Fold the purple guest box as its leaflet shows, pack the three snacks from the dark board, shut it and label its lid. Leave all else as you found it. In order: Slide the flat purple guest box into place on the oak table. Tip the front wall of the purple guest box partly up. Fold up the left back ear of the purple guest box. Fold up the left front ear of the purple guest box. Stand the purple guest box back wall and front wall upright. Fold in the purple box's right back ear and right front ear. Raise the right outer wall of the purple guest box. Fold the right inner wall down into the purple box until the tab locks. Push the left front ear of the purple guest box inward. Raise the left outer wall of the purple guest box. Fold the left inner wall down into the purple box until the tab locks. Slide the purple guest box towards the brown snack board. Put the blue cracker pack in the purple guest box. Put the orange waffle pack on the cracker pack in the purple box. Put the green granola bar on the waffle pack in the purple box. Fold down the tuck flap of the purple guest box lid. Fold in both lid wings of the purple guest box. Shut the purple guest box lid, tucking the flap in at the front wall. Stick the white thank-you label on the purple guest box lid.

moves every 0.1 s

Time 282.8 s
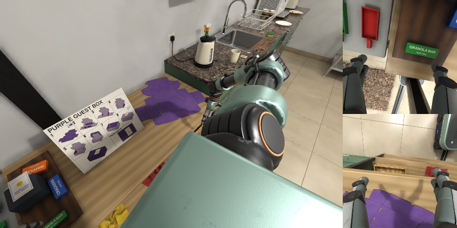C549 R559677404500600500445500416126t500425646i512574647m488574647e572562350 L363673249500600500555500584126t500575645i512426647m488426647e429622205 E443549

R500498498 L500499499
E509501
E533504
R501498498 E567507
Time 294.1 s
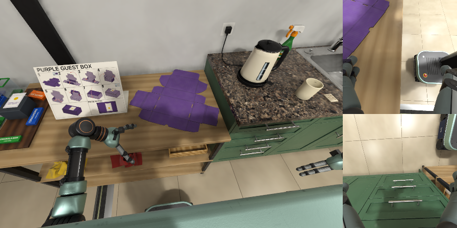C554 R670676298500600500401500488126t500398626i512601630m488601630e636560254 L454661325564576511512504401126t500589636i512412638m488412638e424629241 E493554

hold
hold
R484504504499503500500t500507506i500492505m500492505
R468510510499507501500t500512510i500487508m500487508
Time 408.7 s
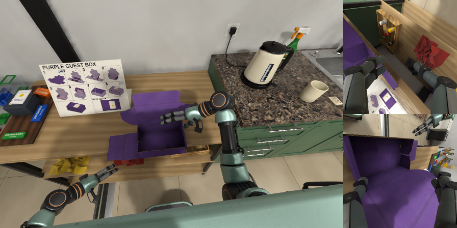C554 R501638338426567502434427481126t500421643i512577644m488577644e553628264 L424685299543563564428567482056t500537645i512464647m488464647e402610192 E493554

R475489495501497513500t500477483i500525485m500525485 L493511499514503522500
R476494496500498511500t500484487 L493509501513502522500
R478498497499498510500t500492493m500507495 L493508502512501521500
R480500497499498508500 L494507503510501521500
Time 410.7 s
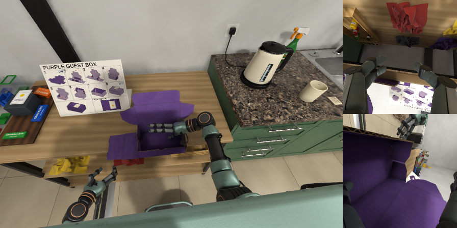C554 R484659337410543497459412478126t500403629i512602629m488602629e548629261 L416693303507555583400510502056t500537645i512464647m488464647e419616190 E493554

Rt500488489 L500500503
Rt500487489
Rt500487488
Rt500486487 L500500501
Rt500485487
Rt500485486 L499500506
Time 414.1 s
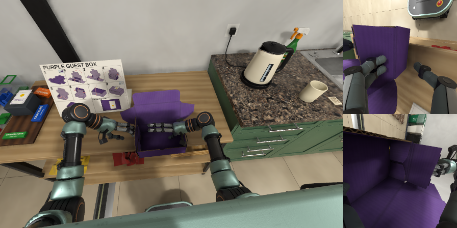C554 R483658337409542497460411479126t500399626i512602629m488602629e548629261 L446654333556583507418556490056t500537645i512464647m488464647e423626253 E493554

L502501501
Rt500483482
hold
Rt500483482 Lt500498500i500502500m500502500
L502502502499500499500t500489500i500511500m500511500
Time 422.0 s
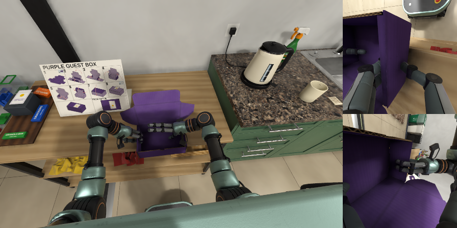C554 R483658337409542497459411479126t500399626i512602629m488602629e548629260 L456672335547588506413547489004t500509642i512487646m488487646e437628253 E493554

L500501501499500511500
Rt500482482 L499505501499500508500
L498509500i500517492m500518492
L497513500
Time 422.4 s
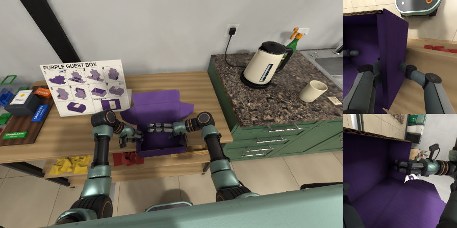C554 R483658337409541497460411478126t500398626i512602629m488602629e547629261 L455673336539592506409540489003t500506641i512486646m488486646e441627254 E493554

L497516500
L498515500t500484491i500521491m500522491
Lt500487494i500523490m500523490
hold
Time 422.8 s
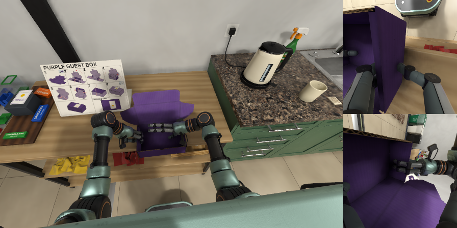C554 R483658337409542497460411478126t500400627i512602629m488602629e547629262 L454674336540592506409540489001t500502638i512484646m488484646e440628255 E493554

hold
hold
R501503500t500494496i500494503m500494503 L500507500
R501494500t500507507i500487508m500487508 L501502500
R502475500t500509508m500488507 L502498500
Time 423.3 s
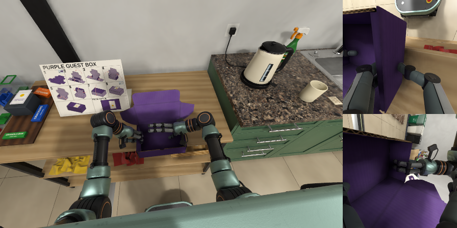C554 R483658337409542496460411478126t500399627i512599631m488599631e548629261 L455674335540592506409540489002t500503639i512484646m488484647e441628254 E493554

R503454500t500511509i500488508m500488508 L502495500
R506447498499501501500t500514510i500490507m500490507 L502495499
R509448497497502501500t500513509i500487508m500488508 L501496498
R512466497491506499500t500513508i500487507m500487507 Lt500485492i500521490
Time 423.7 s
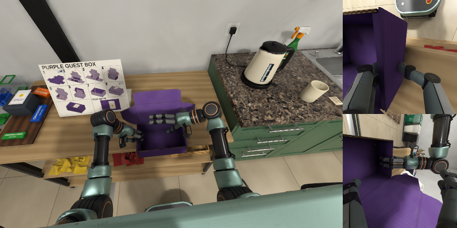C554 R486637335409541497461410482126t500415640i512583642m488583641e549629260 L455672334539592505409539488002t500504640i512485647m488485647e442627253 E493554

R515482497485511498500t500503501i500497501m500497501
R517492496482514497500t500511504i500492503m500492503
R519494495481515496500t500502501i500498502m500498502
R522495494480515496500t500500501i500497502m500499501
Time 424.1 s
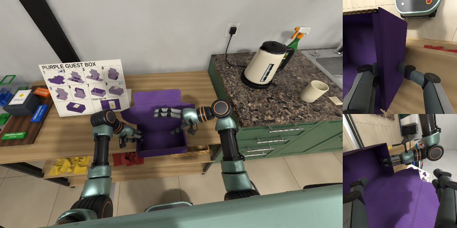C554 R494631334411546503455412513126t500425645i512574646m488575646e555630257 L455673334539592505409539488002t500503640i512485647m488484647e442627252 E493554

R523497494479515496500t500500501m500498501
R526499494478516495500t500506503i500492503m500491503
R528501494478517495500t500519506i500484505m500483505
R529503494478517495500t500501500i500501500m500501500
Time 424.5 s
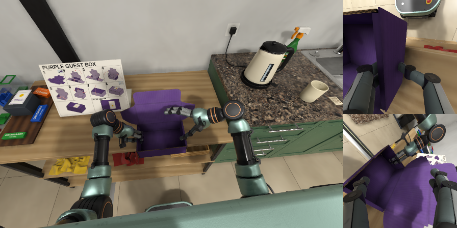C554 R505631332416554508457425551120t500430648i512567649m488567649e567629255 L455673334539592505409539488002t500503640i512485647m488485647e442627253 E493554

R530504494478517495500m500506498
R532505493478517494500
R533506492479517494500
R533507492480516495500i500501499
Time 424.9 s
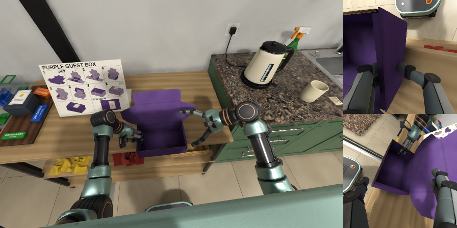C554 R519634330424564510469450581126t500426646i512573647m488572647e584625253 L455673334539592505409539488002t500503640i512485647m488485647e441627253 E493554

R533507491480515495500
R531506492482515494500
R527505493485513495500
R516502495491508497500
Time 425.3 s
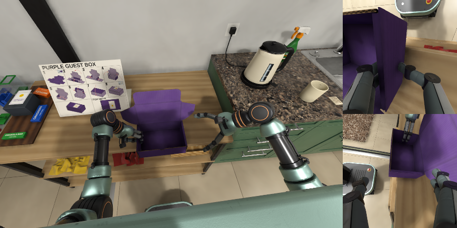C554 R532637327431572508486476596126t500426645i512573647m488573647e601617251 L455673334539592505409539488002t500503640i512485647m488485647e441627253 E493554

hold
hold
hold
hold
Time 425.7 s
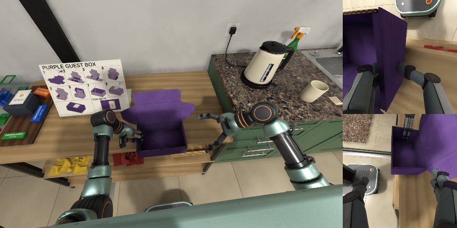C554 R534637326432573507488479597126t500426645i512573647m488573647e603616251 L455673334539592505409539488002t500503640i512485647m488484647e441627253 E493554

hold
L499499498t500484491i500521491m500522490
L499498497
R499500498 L498498497
hold
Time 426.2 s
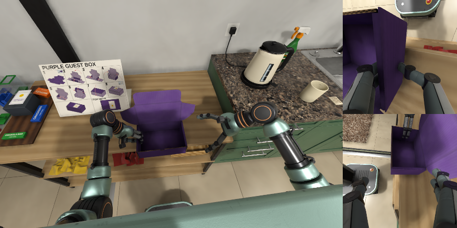C554 R534637326432573507488479597126t500426645i512573647m488573647e603616251 L455672334539592505409539488002t500503640i512484647m488484647e441628252 E493554

hold
R500499499
hold
B501504500
B502511500
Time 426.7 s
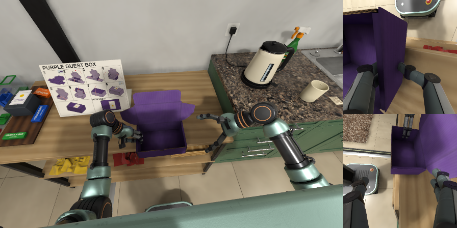C554 R533637326432573507488479597126t500426645i512573647m488573647e603616251 L454672334539592505409539488002t500503640i512484647m488484647e441628252 E493554

B504519499
B506527499
B507535499
B508542499
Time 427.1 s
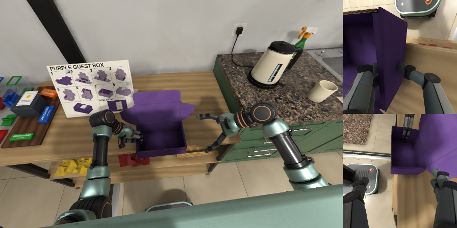C554 R533637326432573507488479597126t500426645i512573647m488573647e602616251 L454672334539592505409539488002t500503640i512484647m488484647e440628252 E493554

L499499499 B509548499
B510552499
B512557498
B513562498
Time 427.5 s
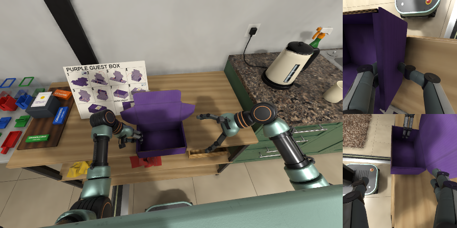C554 R533637326432573507488479597126t500426645i512573647m488573647e605616251 L454672334539592505409539488002t500503640i512484647m488484647e444628252 E493554

B513566498
B513567498
B514570498
B514569498
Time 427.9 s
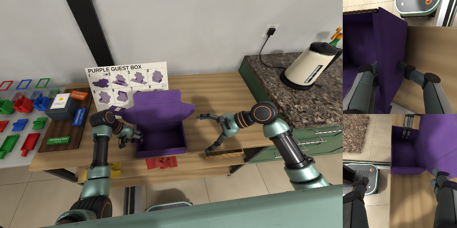C554 R534637326432573507488479597126t500426645i512573647m488573647e607616251 L455672334539592505409539488002t500503640i512484647m488484647e445628252 E493554

B514568498
B514566498
B513565499
L496502499500500500500 B512565499
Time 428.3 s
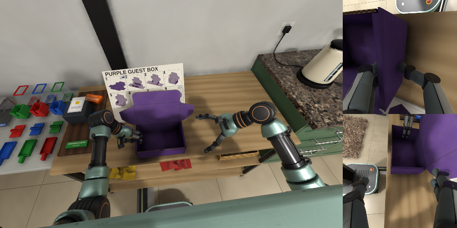C554 R528638325431572507489480597126t500426645i512573647m488573647e593618250 L448671333537593505408538488002t500503640i512484647m488484647e432628250 E493554

L484505497 B512561498
B511555499
B509549499
R506505500 B508542498
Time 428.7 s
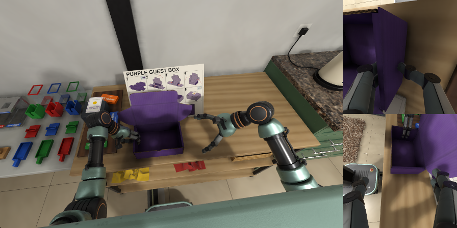C554 R529637325432573508488479597126t500426645i512573647m488573647e594620251 L449673333539592505409539488002t500503640i512484647m488484647e434628251 E493554

R502504500 B507533499
R494501499500499500500 B506526499
B504518500
R514503501 B502511500
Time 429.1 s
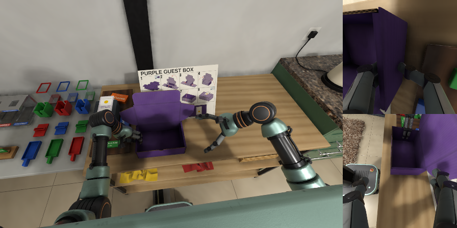C554 R535637326433574507487479597126t500426645i512573647m488573647e606617251 L457673334540592505409540488002t500503640i512484647m488484647e446628252 E493554

hold
R509500499
hold
hold
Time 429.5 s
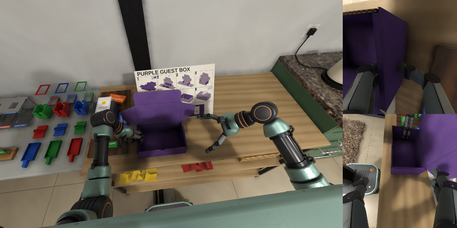C554 R534638326432573507488479597126t500426645i512573647m488573647e602616251 L454672334538592505409539488002t500503640i512484647m488484647e440628252 E493554

hold
hold
Lt500484490m500522491
hold
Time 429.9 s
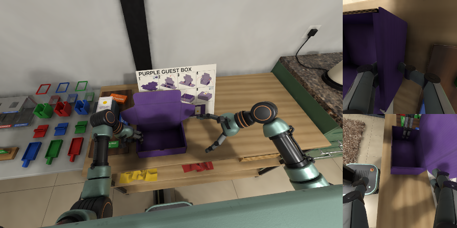C554 R534637326432573507488479597126t500426645i512573647m488573647e603616251 L455672334539592505409539488002t500503639i512484647m488484647e442627252 E493554

hold
hold
L499499499t500488494i500515494m500515494
L500498499t500497498i500505498m500505498
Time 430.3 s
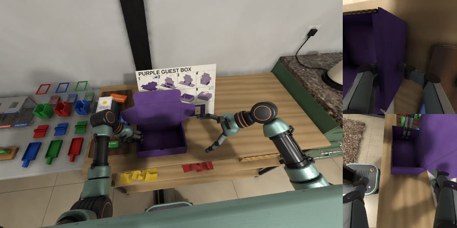C554 R534637326432573507488479597126t500426645i512573647m488573647e603616251 L455672334539592505409539488002t500503640i512484647m488484648e441628252 E493554

Lt500501500i500499500m500499500
L501496499t500502500i500498500m500498500
L502483497500500499500t500503500i500497499m500497499
L502468495500501497500t500505501i500496500m500496500
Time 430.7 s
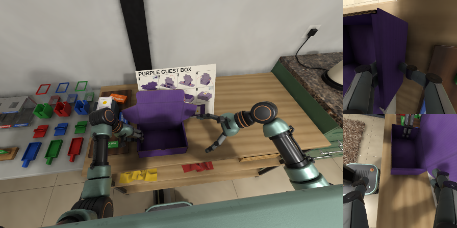C554 R534637326432573507488479597126t500426645i512573647m488573647e603616251 L456667333540592505409540488009t500507640i512481647m488481647e442627252 E493554

L500460496501501496500t500517504i500490499m500490499
L497460498501500495500t500519504m500493499
L497473498500500496500t500515504i500496499
Lm500499500
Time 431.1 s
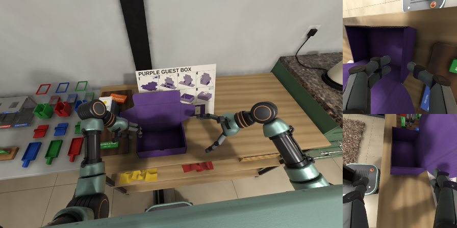C554 R534637326432573507488479597126t500426645i512573647m488573647e603616251 L455654332545589505411545489034t500525644i512473646m488474646e438627254 E493554

Li500501500
hold
L497499499500499499500t500506500i500496500m500496500
L484498495500493499500t500514500i500487500m500487500
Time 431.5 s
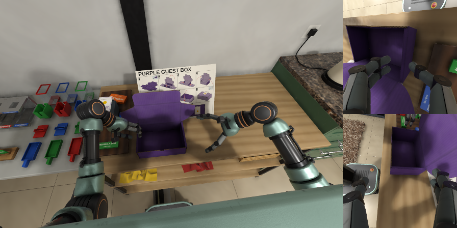C554 R534637326432573507488479597126t500426645i512573647m488573647e603616251 L455654332545589505412546489037t500527645i512473646m488473647e437627254 E493554

L468497490500486498500t500521500i500479500m500480500
L456495487500480497500t500525500i500475500m500475500
L452492489499476497500t500527500i500474500m500473499
L454490495497474497500t500528500i500472500m500472499
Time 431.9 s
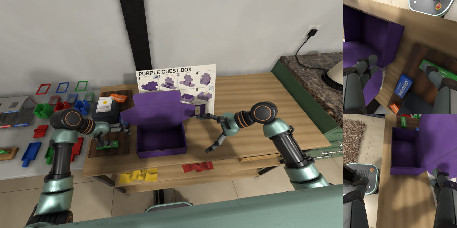C554 R534637326432573507488479597126t500426645i512573647m488573647e603616252 L436651329544588519422548460099t500559646i512443647m488442647e417626243 E493554

L459490501496473497500t500523498i500477497m500477497
L466490508495473498500t500515497i500482496m500482496
L471489515494472499500t500509497
L478490522492473499500t500506498i500495498
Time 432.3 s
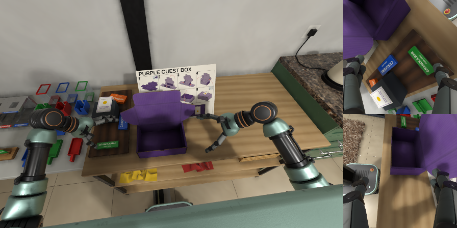C554 R534637327432573507488479597126t500426645i512573647m488573647e603616252 L422648332538588528443546432126t500578643i512422644m488422644e401620240 E493554

L484491528491474500500t500505498
L493492533489475501500t500501500
L500494538488475502500t500499500
L507498540486476504500
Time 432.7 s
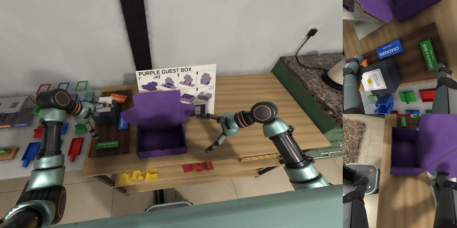C554 R534637326432573507488479597126t500426645i512573647m488573647e603616251 L418645349525594525478530407126t500581642i512420643m488420643e410620258 E493554

L512503540485477506500
L517508538485480509500
L521513534485482510500
L520516526488485511500
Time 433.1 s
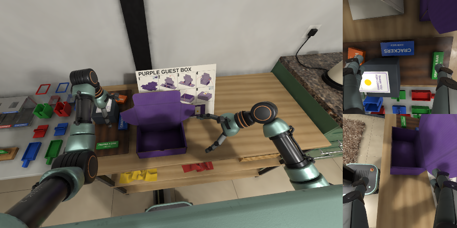C554 R534637326432573507488479597126t500426645i512573647m488573647e603616251 L425650364509599507505507400126t500581642i512420643m488420643e428611281 E493554

L518517519490489511500
L511511509494494507500
hold
hold
